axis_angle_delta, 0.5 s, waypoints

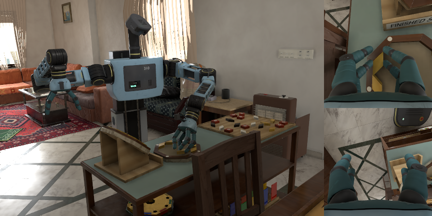R 337 -464 1061, 0 0 -100, 0 100 0, 112, tips 19 -66 131, 19 66 131, -19 66 131, -19 -66 131. L 602 -36 877, 27 -56 -78, -96 -21 -18, 20, tips 19 18 131, 19 -18 131, -19 -18 131, -19 19 131. Base. Camera 1605 -633 1342, -87 44 -24, 46 89 -4

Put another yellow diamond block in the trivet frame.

right position: 0.0 0.0 0.0; thumb: 0.0 0.0 0.0; index: 0.0 0.0 0.0; middle: 0.0 0.0 0.0; ring: 0.0 0.0 0.0
left position: 0.1 -0.1 -1.0; rotation: 0.95 -0.25 -0.17 0.1; gripper: 2.0; thumb: 0.0 0.1 0.0; index: 0.0 0.0 0.0; middle: 0.0 0.6 -0.2; ring: 0.0 -0.6 -0.2
base: 0.0 0.0 0.0
